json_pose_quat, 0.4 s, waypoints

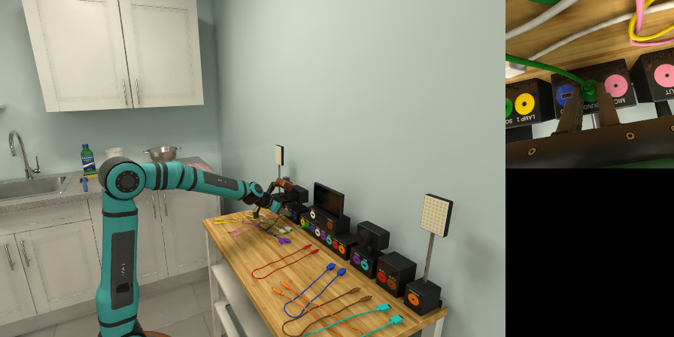R 837 -38 908, 78 -19 -59, 23 97 0, 19. Camera -49 -910 1482, 60 76 -27, 78 -62 -3
{"arm": {"position": [0.837, -0.038, 0.908], "rotation": [0.448, 0.104, 0.886, -0.055], "gripper": 0.019}}

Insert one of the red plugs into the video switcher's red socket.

{"arm": {"position": [0.829, -0.036, 0.920], "rotation": [0.447, 0.104, 0.887, -0.055]}}
